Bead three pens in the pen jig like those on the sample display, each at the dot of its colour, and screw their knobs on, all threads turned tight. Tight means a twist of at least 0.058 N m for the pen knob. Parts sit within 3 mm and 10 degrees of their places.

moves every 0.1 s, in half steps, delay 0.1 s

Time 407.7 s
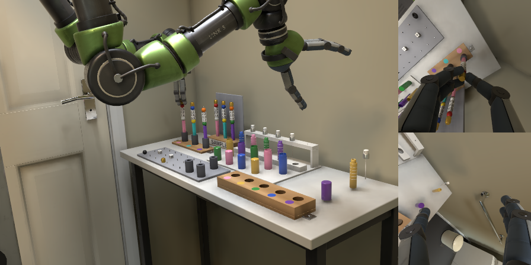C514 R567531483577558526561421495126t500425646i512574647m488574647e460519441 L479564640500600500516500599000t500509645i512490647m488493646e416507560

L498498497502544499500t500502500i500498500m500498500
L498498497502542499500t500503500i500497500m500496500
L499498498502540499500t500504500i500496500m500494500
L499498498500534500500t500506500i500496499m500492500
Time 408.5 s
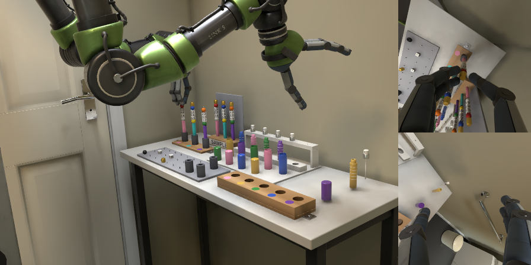C514 R567531483577558526561421495126t500425646i512574647m488574647e460519441 L480564640500600500551500586016t500517645i512484647m488484646e413508560

Lt500500501
hold
hold
L497498499500482500500
L496498501500460500500
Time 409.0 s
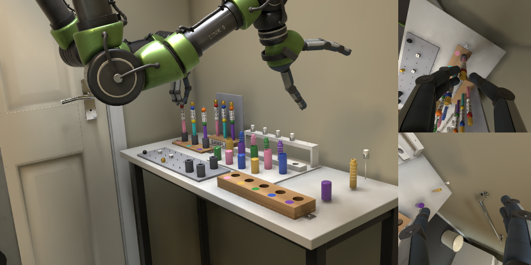C514 R567531483577558526561421495126t500425646i512574647m488574647e460519441 L479564640500600500550500586016t500517646i512484647m488484647e413508560

L496498501500438500500
L496498501500428500500
L496498501500444500500
hold
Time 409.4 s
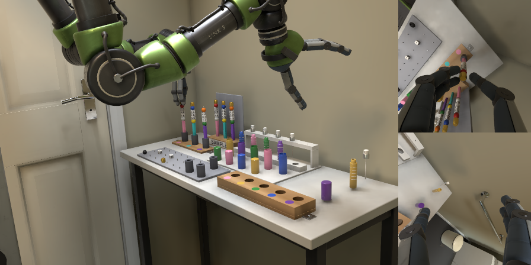C514 R567531483577558526561421495126t500425646i512574647m488574647e460519441 L479564640500600500521500598016t500517646i512484647m488484647e415508560

hold
hold
hold
L496498498500480500500
L496498498500458500500
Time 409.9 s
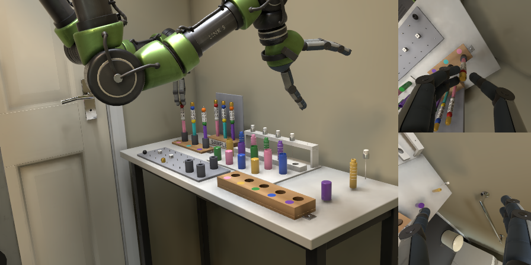C514 R567531483577558526561421495126t500425646i512574647m488574647e460519441 L479564640500600500513500599016t500517646i512484647m488484647e416507560

L496498498500426500500
L499498498500402500500
L498498497500386500500
L497498499501378502500
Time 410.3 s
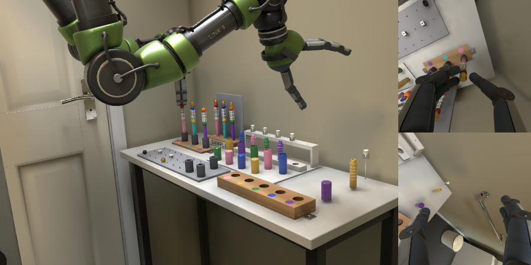C514 R567531483577558526561421495126t500425646i512574647m488574647e460519441 L479564640501600499472501596016t500517646i512484647m488484647e422503564

L496498498501376502500
L496496498501382502500
L496496498501414502500
hold
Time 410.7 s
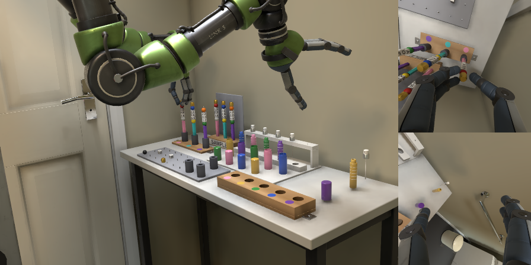C514 R567531483577558526561421495126t500425646i512574647m488574647e460519441 L478564639501600500418501557016t500517646i512484647m488484647e431493571

hold
hold
hold
hold
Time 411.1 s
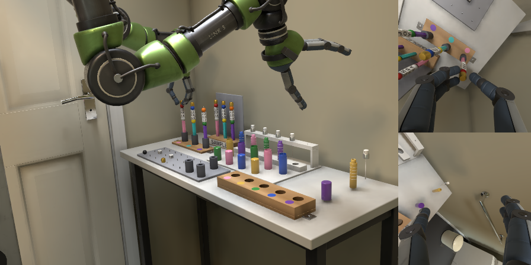C514 R567531483577558526561421495126t500425646i512574647m488574647e460519441 L478564640500600500411500546016t500517646i512484647m488484647e432491573

Lt500494500i500505500m500505500
hold
Lt500494500i500506500m500505500
Lt500494500i500506500m500505500
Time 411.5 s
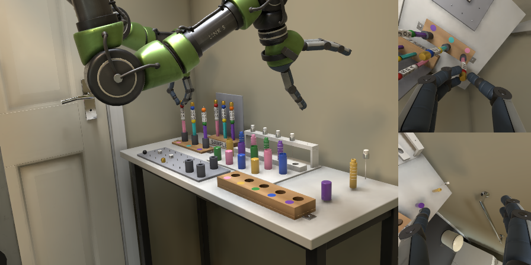C514 R567531483577558526561421495126t500425646i512574647m488574647e460519441 L478564640500600500411500546007t500512646i512488647m488488647e432491573

Lt500494500i500506500m500505500
Lt500498499i500502499m500501499
Lt500493496i500505497m500505497
Lt500488493i500509495m500509495
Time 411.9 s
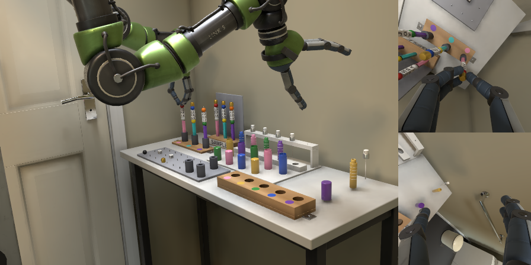C514 R567531483577558526561421495126t500425646i512574647m488574647e460519441 L478564639500600500411500546004t500510646i512490647m488489647e432491573

Lt500484492i500512495m500512495
Lt500488495i500509497m500510496
L498496497500502500500t500492496i500505498
L498498497500508500500
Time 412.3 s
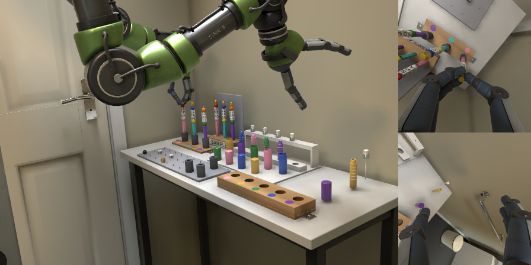C514 R567531483577558526561421495126t500425646i512574647m488574647e460519441 L478564639500600500411500546000t500508645i512493646m488490646e432491573

L501498497500524500500i500504498
L501498497500548500500
L502498499500568500500
L499498498500578500500
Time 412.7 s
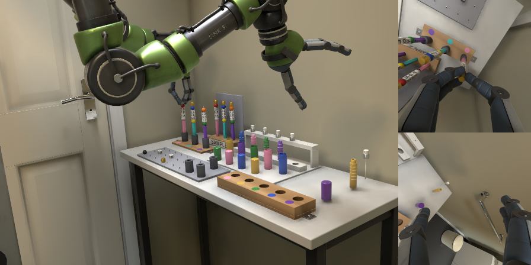C514 R567531483577558526561421495126t500425646i512574647m488574647e460519441 L478564639500600500420500559000t500508644i512492646m488490646e431493571

L500496500502582499500t500491496i500506497m500507497
L500496500502582499500
L500498500502582499500t500490496i500509497
L499498498502582499500t500488495i500511496m500505498
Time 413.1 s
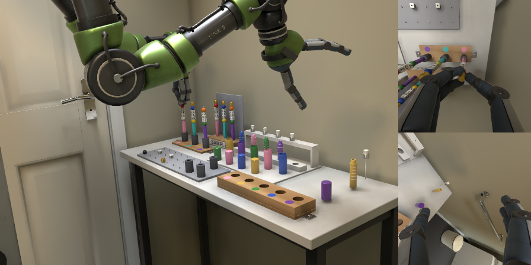C514 R567531483577558526561421495126t500425646i512574647m488574647e460519441 L479564640500600500459500591000t500508644i512490646m488493645e423502564

L499498498502584499500t500487494m500507497
L499498498500584500500t500487494i500512495
L499496498502570499500
L499496498502544499500
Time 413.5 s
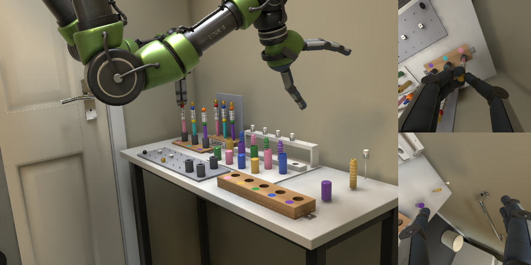C514 R567531483577558526561421495126t500425646i512574647m488574647e460519441 L479564640500600500504500600000t500507644i512491646m488494645e417506561

hold
hold
hold
hold
L499496498500514500500t500490495i500509496m500505498
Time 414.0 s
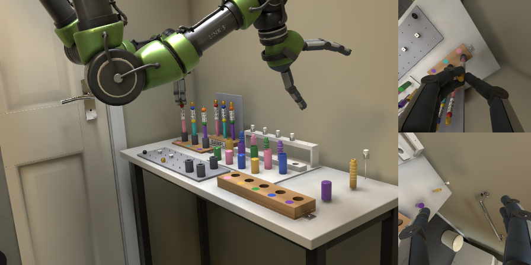C514 R567531483577558526561421495126t500425646i512574647m488574647e460519441 L479564640500600500512500599000t500507644i512491646m488494645e416507560

L501496497500528500500t500498498i500503498m500499500
L501496497500540500500t500507501i500496500m500492502
L499498498499544498500t500510501i500494500m500490502
L498498497499544498500t500510502i500495500m500489502
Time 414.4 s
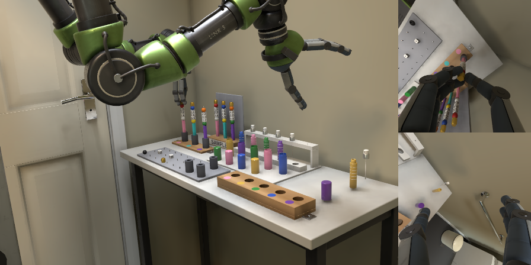C514 R567531483577558526561421495126t500425646i512574647m488574647e460519441 L479564640500600500527500596003t500510644i512487647m488493645e415507560

L499498498499540498500t500506501i500497499m500489502
L501498497500534500500t500502500m500492501
L500498500502526499500i500499500m500497500
Li500501500m500501500
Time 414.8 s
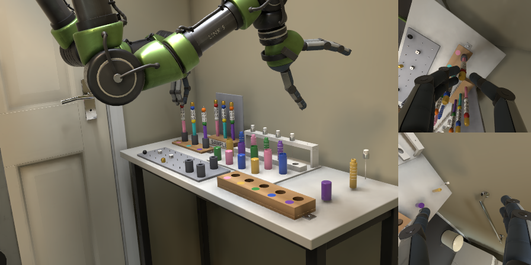C514 R567531483577558526561421495126t500425646i512574647m488574647e460519441 L480564639500600500547500588018t500517645i512483646m488481647e413508560

Lm500503499
L499498498500502500500m500503500
hold
hold
L497498495500482500500
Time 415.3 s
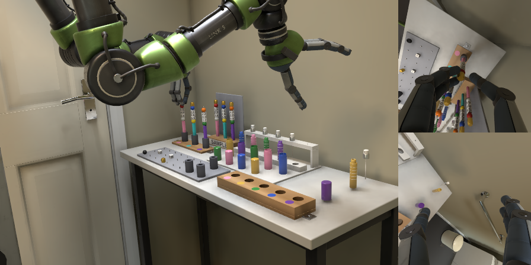C514 R567531483577558526561421495126t500425646i512574647m488574647e460519441 L480564640500600500552500586016t500517645i512484646m488484647e413508560

L493498493500462500500
L493498493500442500500
L494498494500436500500
L497498499500450500500
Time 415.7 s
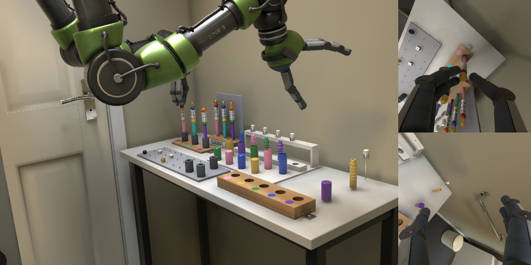C514 R567531483577558526561421495126t500425646i512574647m488574647e460519441 L479564639500600500533500595016t500517645i512484646m488484647e413508559

hold
hold
hold
hold
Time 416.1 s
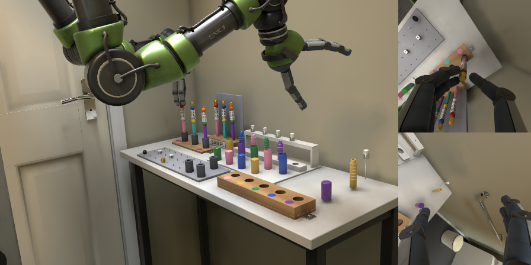C514 R567531483577558526561421495126t500425646i512574647m488574647e460519441 L479564639500600500516500599016t500517645i512484646m488484647e415507560

Lt500497500i500503500m500505499
L498498497t500496500i500504500m500506499
Lt500496500i500504500m500505500
Lt500496500i500504500m500504500
Lt500496500i500504500m500504500
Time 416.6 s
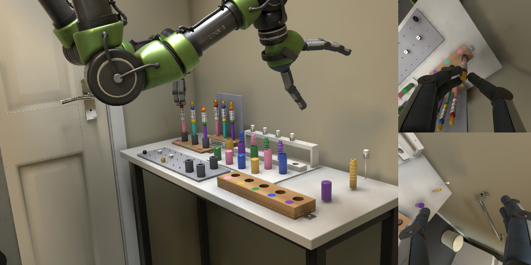C514 R567531483577558526561421495126t500425646i512574647m488574647e460519441 L479564639500600500516500599008t500514645i512487646m488489646e415507560

Lt500496500i500505500m500505500
Lt500501500i500499500m500505500
Lt500499500i500501500m500501500
Lt500496499i500503499m500501499
Lt500495498
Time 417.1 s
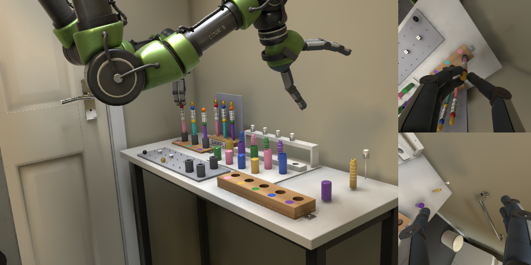C514 R567531483577558526561421495126t500425646i512574647m488574647e460519441 L479564639500600500516500599005t500513646i512488647m488493647e415507559

Lt500495498i500504499m500502499
hold
Lt500497499
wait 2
L498498501500502500500
L501498504500506500500
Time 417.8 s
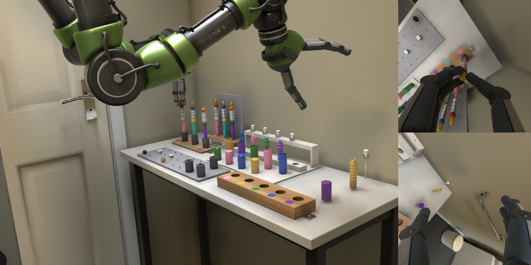C514 R567531483577558526561421495126t500425646i512574647m488574647e460519441 L479564639500600500516500599004t500511645i512489647m488492647e415507560

L503498505500510500500
L503498505502514499500
L501498502502512499500
L500498500500510500500
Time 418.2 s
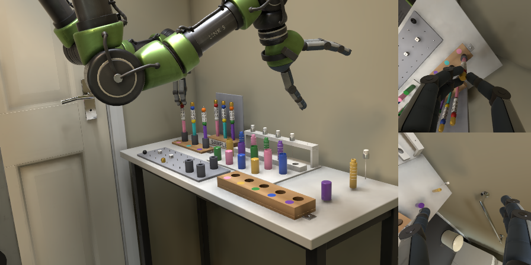C514 R567531483577558526561421495126t500425646i512574647m488574647e460519441 L479564640500600500522500598003t500511645i512489647m488492647e415507560

hold
hold
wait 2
Li500502499m500501499
Lt500501499i500499499m500498499
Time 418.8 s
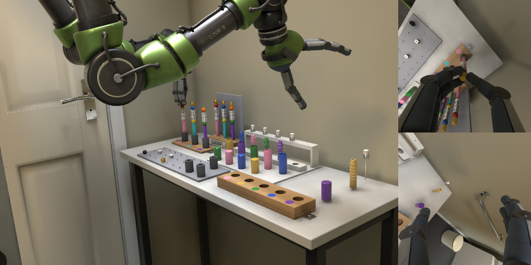C514 R567531483577558526561421495126t500425646i512574647m488574647e460519441 L480564640500600500525500597003t500511645i512489647m488492647e415507560

Lt500505500i500496500m500494500
Lt500506500i500495500m500493500
Li500495500m500493501
Li500497500
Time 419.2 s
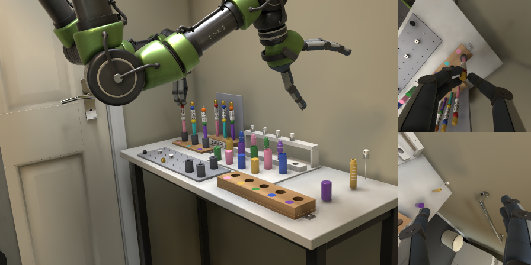C514 R567531483577558526561421495126t500425646i512574647m488574647e460519441 L480564640500600500525500597011t500515645i512486647m488488646e415507560

Li500499500m500498500
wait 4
L497494499
L498478497
L496458493
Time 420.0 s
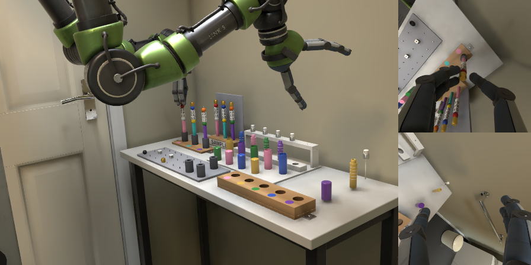C514 R567531483577558526561421495126t500425646i512574647m488574647e460519441 L480564640500600500525500597016t500517645i512484647m488484646e415507560

L492442469500504500500
L483438442500510500500
L477456407500516500500
L470482386500522500500
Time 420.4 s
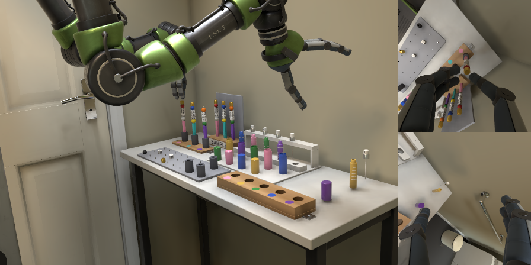C514 R567531483577558526561421495126t500425646i512574647m488574647e460519441 L478555635500600500528500596016t500517645i512484647m488484646e412510555

L468518375500528500500
L468546375500530500500
L470568381500532500500
L472580389500534500500
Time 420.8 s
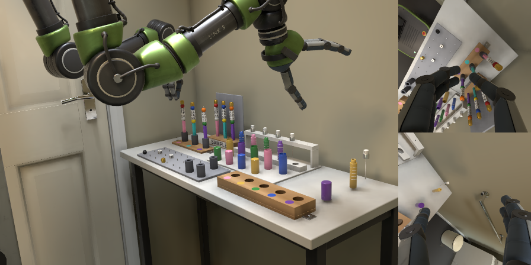C514 R567531483577558526561421495126t500425646i512574647m488574647e460519441 L473558615500600501542500591016t500517645i512484647m488484646e400517541

L473584393499534498500
L473586393499534498500
L471588394497532499500
L473588393500532500500
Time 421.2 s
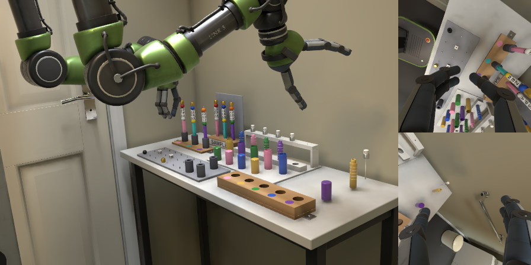C514 R567531483577558526561421495126t500425646i512574647m488574647e460519441 L469572597500600500558500581016t500517645i512484647m488484646e388519530

L472586396500528500500
L474580402500524500500
L479564421499518498500
L484546443499512498500
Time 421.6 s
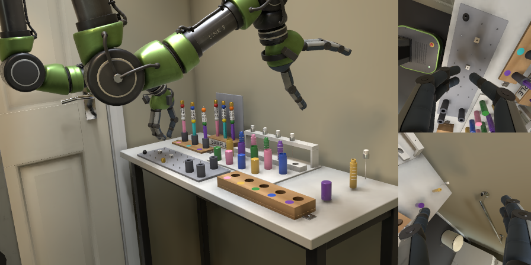C514 R567531483577558526561421495126t500425646i512574647m488574647e460518441 L465586581500600501570500571016t500517645i512484647m488484646e378519524

L491528465
L495514482500504500500
L496508491
hold
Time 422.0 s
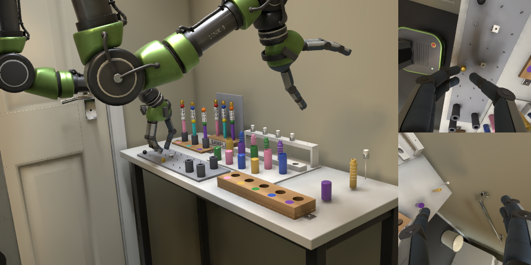C514 R567531483577558526561421495126t500425646i512574647m488574647e460518441 L464590575500600500573499568016t500517645i512484647m488484646e376519523

hold
hold
L498510501
L499522503
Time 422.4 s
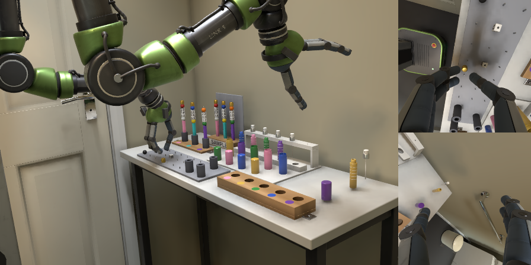C514 R567531483577558526561421495126t500425646i512574647m488574647e460518441 L464591575500600500574500568016t500517645i512484647m488484646e376519523

L501536502
L501540502
L500538500
L500528500
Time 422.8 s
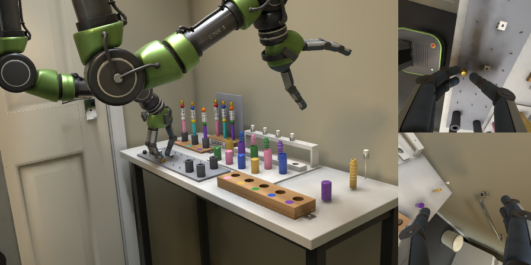C514 R567531483577558526561421495126t500425646i512574647m488574647e460518441 L464597575500600500574500568016t500517645i512484647m488484646e377519523

L499516498
hold
L497502499
hold
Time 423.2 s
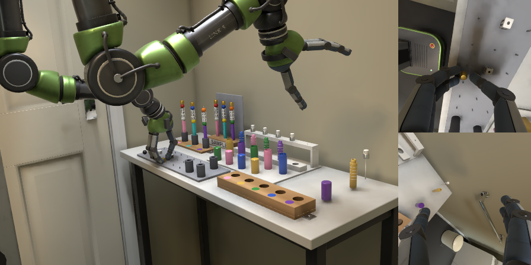C514 R567531483577558526561421495126t500425646i512574647m488574647e460518441 L464599575500600500573500568016t500517645i512484647m488484646e378519524

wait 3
Lt500496500i500505500m500504500
Lt500495500m500505500
Li500506500
Lt500495500i500506500m500505500
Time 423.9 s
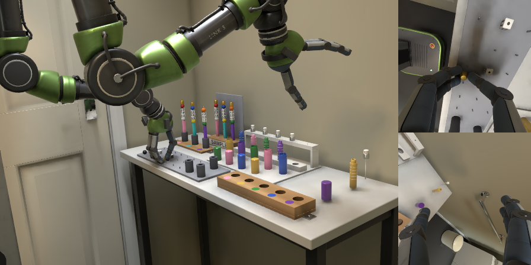C514 R567531483577558526561421495126t500425646i512574647m488574647e460518441 L464599575500600500573500568010t500514645i512487647m488487647e378519524

Lt500495500i500506500m500505500
Lt500501500i500506500m500501500
Lt500499499i500502499m500502499
Lt500495498i500504498m500504498
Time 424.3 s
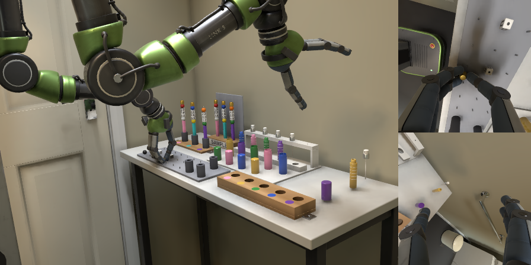C514 R567531483577558526561421495126t500425646i512574647m488574647e460518441 L464599575500600500573500568006t500513646i512491648m488489647e378519524

Lt500491497i500505498m500506498
Li500505498
Lm500506498
L499498498t500495498
